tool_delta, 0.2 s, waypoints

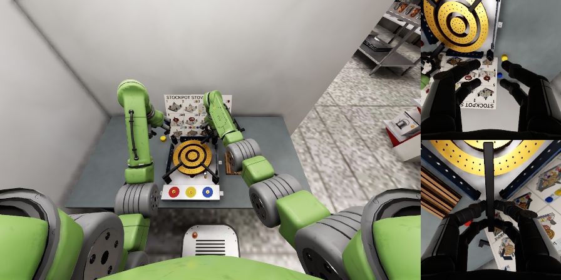R 15 694 531, 1 100 1, -70 0 71, 5, tips 18 -11 146, 18 10 146, -18 10 146, -18 -11 146. L -230 518 419, -2 96 27, -100 0 -7, 34, tips 18 25 147, 18 -25 147, -18 -25 146, -18 25 147. Base. Head 0 55. Camera 844, 0 82 57, 100 0 0

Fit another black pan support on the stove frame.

R501499513499499500495t500530481i500456466m500460471r500542469 L500500500500500500501i500500500m500499500r500500500 B500500500
